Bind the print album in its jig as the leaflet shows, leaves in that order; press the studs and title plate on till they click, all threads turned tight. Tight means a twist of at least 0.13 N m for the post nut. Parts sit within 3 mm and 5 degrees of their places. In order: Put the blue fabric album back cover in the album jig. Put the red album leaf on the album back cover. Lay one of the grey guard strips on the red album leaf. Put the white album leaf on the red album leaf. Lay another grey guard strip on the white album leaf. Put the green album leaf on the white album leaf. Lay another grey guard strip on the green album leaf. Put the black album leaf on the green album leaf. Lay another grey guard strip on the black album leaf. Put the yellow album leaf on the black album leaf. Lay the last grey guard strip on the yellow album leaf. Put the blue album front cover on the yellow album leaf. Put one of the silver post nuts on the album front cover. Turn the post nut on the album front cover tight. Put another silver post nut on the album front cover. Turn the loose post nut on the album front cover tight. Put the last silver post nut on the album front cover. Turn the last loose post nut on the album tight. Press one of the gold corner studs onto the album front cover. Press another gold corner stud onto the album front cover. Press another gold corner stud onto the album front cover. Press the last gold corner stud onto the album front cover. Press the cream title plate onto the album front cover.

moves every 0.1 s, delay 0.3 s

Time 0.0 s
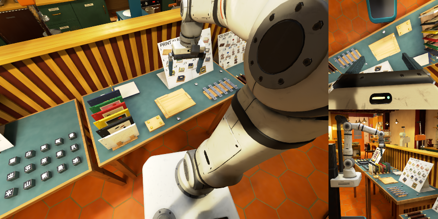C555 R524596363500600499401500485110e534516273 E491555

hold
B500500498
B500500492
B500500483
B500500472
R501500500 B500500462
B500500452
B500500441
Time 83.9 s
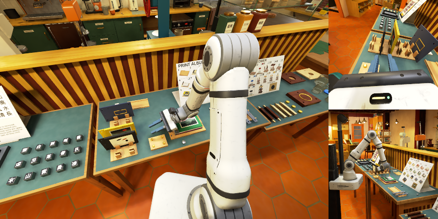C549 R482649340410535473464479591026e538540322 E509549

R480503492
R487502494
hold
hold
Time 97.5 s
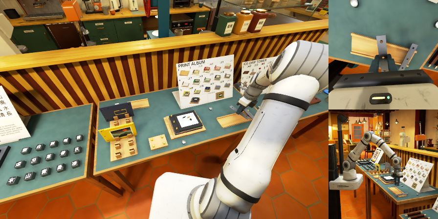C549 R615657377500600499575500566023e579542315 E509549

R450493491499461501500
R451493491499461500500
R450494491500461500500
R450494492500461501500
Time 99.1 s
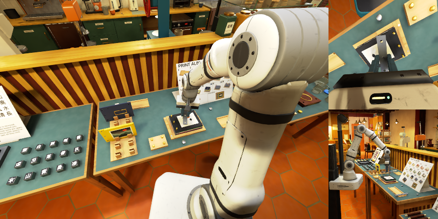C549 R529646362500600500400500503023e540524295 E509549

R485520498
R495519500
R500511500500500501500
hold
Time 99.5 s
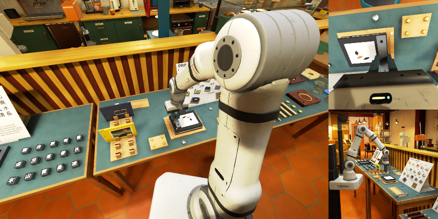C549 R517650360501600500404500472023e535525296 E509549

R500500500500500500500
hold
hold
R501501500
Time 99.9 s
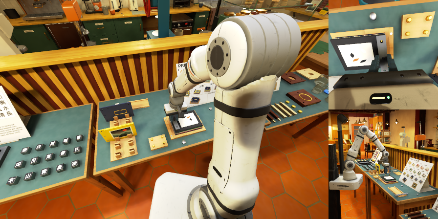C549 R516654360500600499404500472023e533527300 E509549

R501503500
R500505500500501500500
R500505500
R500505500
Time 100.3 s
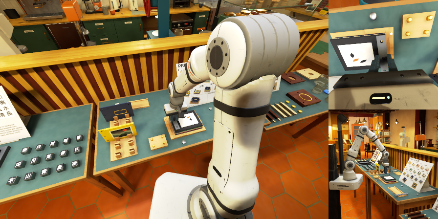C549 R517655360500600499404500472023e533527300 E509549

R500505500
R500503500
hold
hold
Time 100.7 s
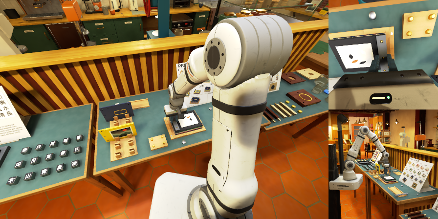C549 R517657360500600499404500473023e533528302 E509549

R500507500
R500512500
R500509500
hold
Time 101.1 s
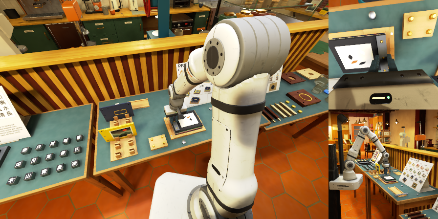C549 R517658360500600499404500473023e533528302 E509549

hold
hold
R500500500500500500511
hold
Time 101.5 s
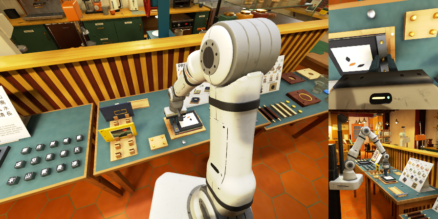C549 R517661360500600499404500473023e532530305 E509549

hold
hold
R500498500
R500489500
R500477500
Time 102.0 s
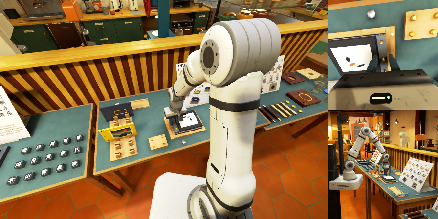C549 R517661360500600499404500473034e532530305 E509549

R500468499
R499465499500501501492
R490474498497508507500
R480487495494517514500
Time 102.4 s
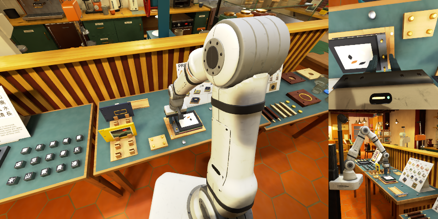C549 R517656360500600499404500473034e533528301 E509549

R476498494490523519500
R475502493487525522500
R474504493485526523500
R472506493482526522500
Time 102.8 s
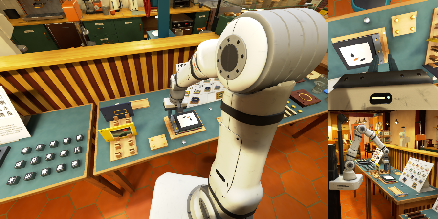C549 R512645359489599496402489486026e535525295 E509549

R472506493479525521500
R473505493477523521500
R473504492475521520500
R473504492473520519500
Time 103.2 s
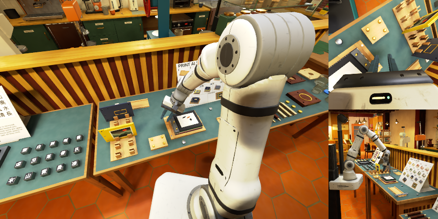C549 R501647356455588486413460529026e537527301 E509549

R473504493471518519500
R474503494470515518500
R476502494469513518500
R477502493469510517500
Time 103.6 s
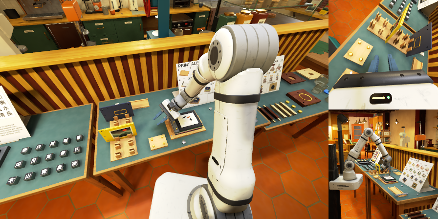C549 R489648353426563477442457569026e538534314 E509549

R479502493473507515500
R480502494479504511500
R479502494488502506500
R480503494
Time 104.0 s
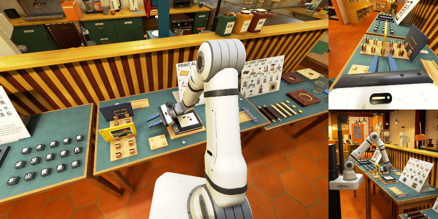C549 R478649350409529472467484593026e536547329 E509549

R487502496
hold
R500500500
hold
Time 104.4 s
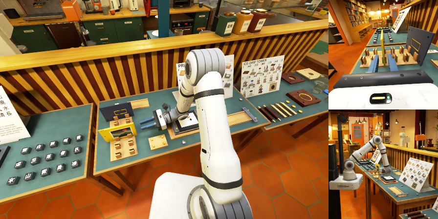C549 R469650348405514471471500596026e530554335 E509549

R499500499
R492501497
R485502496
R482503494
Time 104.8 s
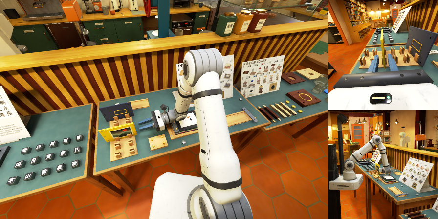C549 R468651347405514472471500596026e529554335 E509549

R482502494
R482502494
R484502496
R491502497
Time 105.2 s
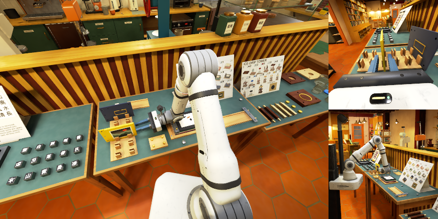C549 R462651346405514472471500596026e525555335 E509549

hold
R500500500
R500500500500500500474
R500500500
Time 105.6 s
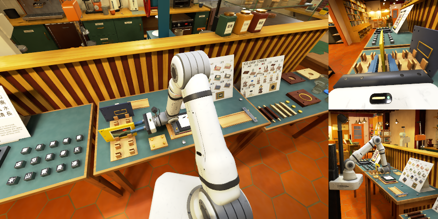C549 R456652344405514472471500596026e520555334 E509549

hold
hold
hold
hold
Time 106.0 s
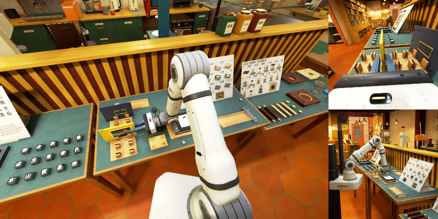C549 R456652344405514472471500596012e520556334 E509549

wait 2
R500490500
R500480500
R500474499
R501471500
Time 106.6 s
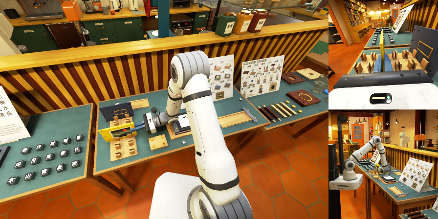C549 R456652344405514472471500596006e520556334 E509549

R506462502500500501500
R515456504
R531461509
R546471514
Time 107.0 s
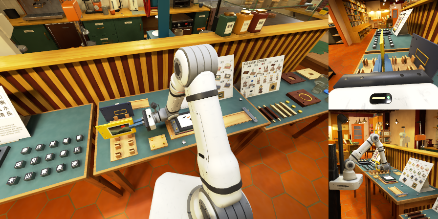C549 R456642344405514472471500596006e523548327 E509549

R557485518
R562495518
R563497519
R561495518498500500500
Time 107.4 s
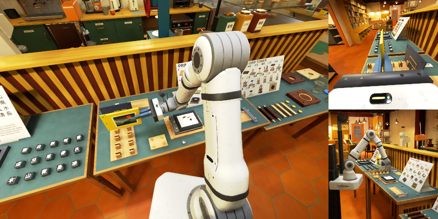C549 R469626348405514472472499596006e533538318 E509549

R552490515492500498500
R542488513485500496500
R536497512475501493500
R535508511466502490500
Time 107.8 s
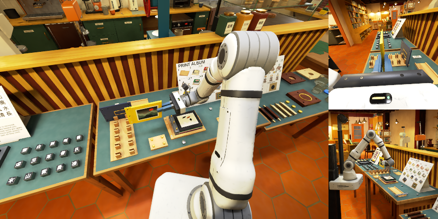C549 R496623356405513472472500596006e548538320 E509549

R537514512462502489500
R539516512462502488500
R540517512462501487500
R540517512463501487500
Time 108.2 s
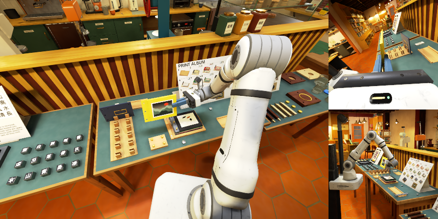C549 R513622361406513468475537589006e557542323 E509549

R539518512463501486500
R537517511463501486500
R533518510466501487500
R528520509472501488500
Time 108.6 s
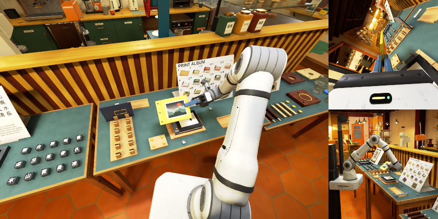C549 R530630366408511463488583554006e567552331 E509549

R518525506484500493500
R508529502495500498500
R502527501
R501520500500500500500
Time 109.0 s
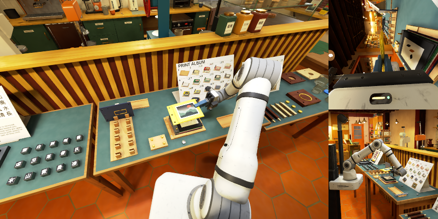C549 R545638371409510459508599507006e575563337 E509549

R500511500
hold
hold
hold
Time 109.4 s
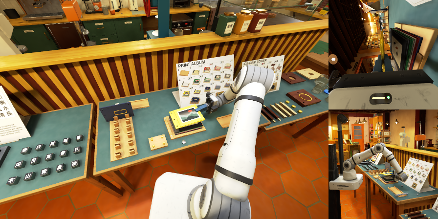C549 R548649372410509458509600502006e578572341 E509549

hold
R500502499
R499503499
R499504500501500500500
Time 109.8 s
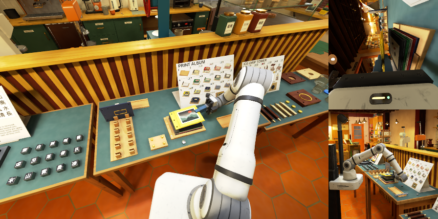C549 R548650372410510458510600502006e578572342 E509549

R499505500501500499500
R500505500
R500505500
hold
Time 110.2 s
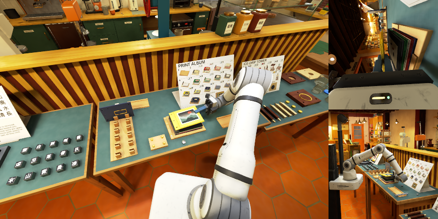C549 R547652372410510458510599503006e578573342 E509549

hold
hold
hold
R500501499500500499500
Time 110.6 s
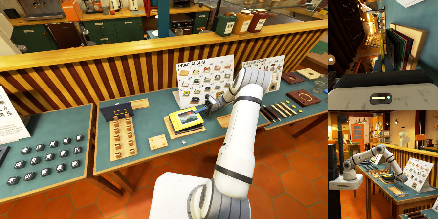C549 R547653372410511458511599503006e578574343 E509549

R500501499501500498500
R500501500501500497500
R500501500
R499501500500500499500
R500500500500500499518
hold
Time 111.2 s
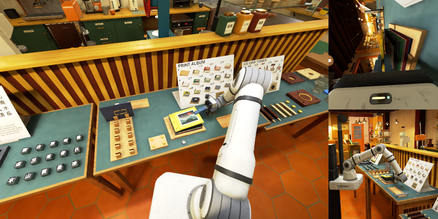C549 R547654372410514459513599504006e578573342 E509549

hold
hold
hold
hold
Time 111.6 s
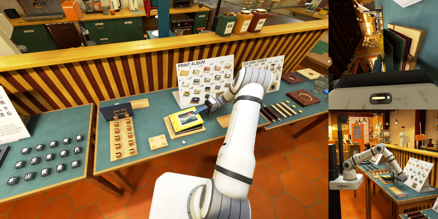C549 R547654372410515459515599504014e578573342 E509549

hold
R501501500501500497500
R503501501502500494500
R506501501503500490500
R508502502504500486500
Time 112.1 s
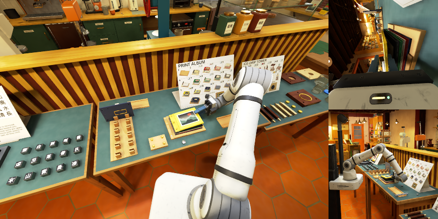C549 R547654372410516459515599504024e578573342 E509549

R508501502505500484500
R508501502505500484500
R508501502504499486500
R508502503504499487500
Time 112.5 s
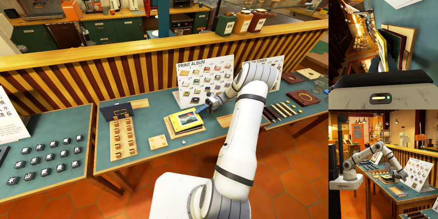C549 R550655372414533460532594509024e577567339 E509549

R507503503503500490500
R506502502502500495500
R504501501501500498500
hold
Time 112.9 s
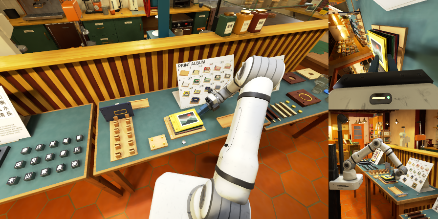C549 R553656374424552462550585515024e574560335 E509549

hold
R505493502
R511485505500500499512
R517479505501500497500
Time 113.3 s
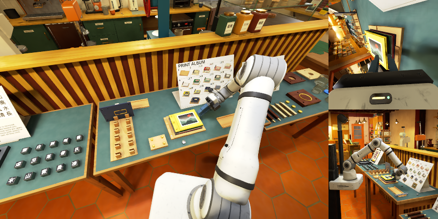C549 R555656374425555463553583516024e574559334 E509549

R522477503502500495500
R537487503504501489500
R553500504507501484500
R562506506508501481500
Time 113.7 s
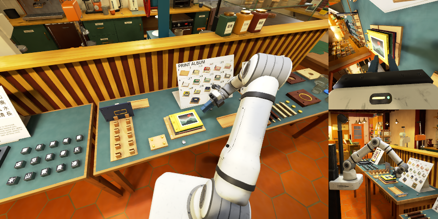C549 R560650376427557463556581517031e575557332 E509549

R564506506509501480500
R564506506509501480500
R565506506509501480500
R566506507509502480500
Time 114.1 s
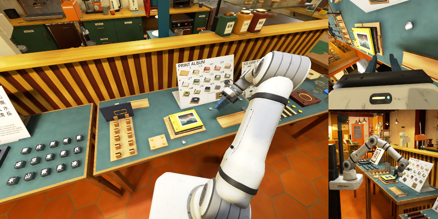C549 R583649378443577471574564523036e580553327 E509549

R566505506509502479500
R565504506509501479500
R564504506509501480500
R557507506509501482500
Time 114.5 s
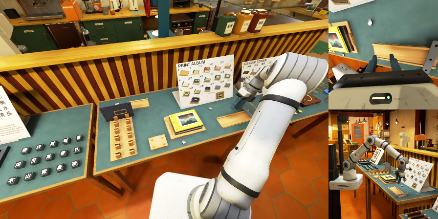C549 R612652381467593484589536528036e585552323 E509549

R546510505508501485500
R528515503505501490500
R513518501
R504513501
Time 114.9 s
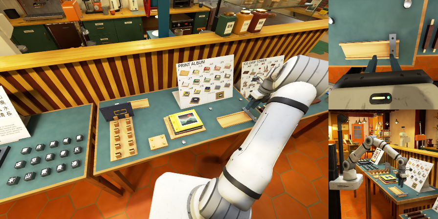C549 R638654383493600497595507529036e590553320 E509549

R501504500
hold
hold
R500511500
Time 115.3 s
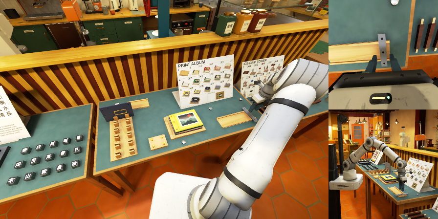C549 R643660384499600500596501528036e593555320 E509549

R500521500
R500524500
R500519500
R499511500
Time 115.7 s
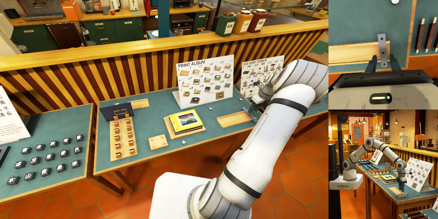C549 R643663384500600500596501528036e594556321 E509549

hold
R500500500
R500500500500500500464
hold
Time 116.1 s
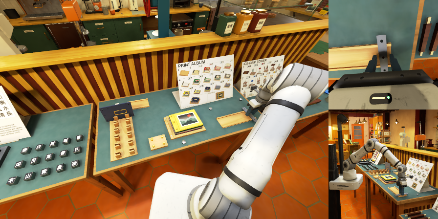C549 R643670384499600500596501528036e595560323 E509549

hold
hold
hold
hold
hold
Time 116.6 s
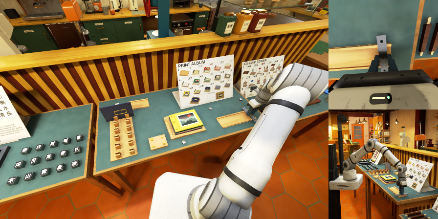C549 R643670384499600500596501528024e595560323 E509549

hold
R500490500
R499480499500499500500
R491473498500494500500
R479473496500486500500
R464479494500475500500
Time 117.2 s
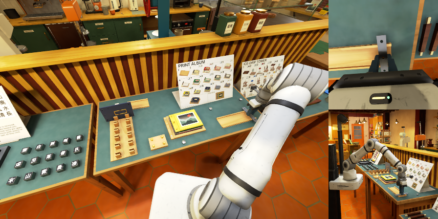C549 R643668384499600500596501528023e595559323 E509549

R452487491499466500500
R446492489499462500500
R445493489500461500500
R445493490500461501500
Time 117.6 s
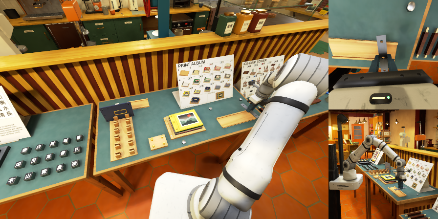C549 R634658382500600500587500549023e588550319 E509549

R445494490499461501500
R445494490499461501500
R445493490500461501500
R445493489500461501500
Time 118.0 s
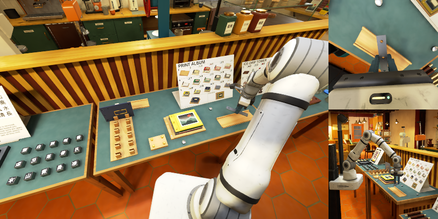C549 R610655378500600500546500589023e574539313 E509549

R445494490500461500500
R445494490499461500500
R445494490499461501500
R445493490500461501500
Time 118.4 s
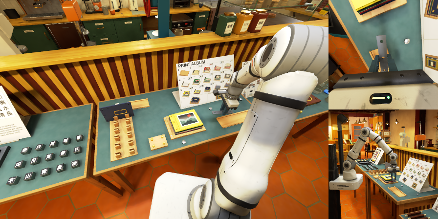C549 R586652373500600500487500599023e562532307 E509549

R445493490500461501500
R445493490500461501500
R445494491499461501500
R445494491499461500500
